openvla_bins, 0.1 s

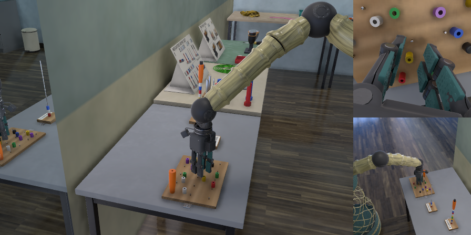R 91 185 1234, 0 90 43, 74 -29 60, 31. Camera 744, 1 -90 -43

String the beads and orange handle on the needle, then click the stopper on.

128 132 130 128 128 128 69
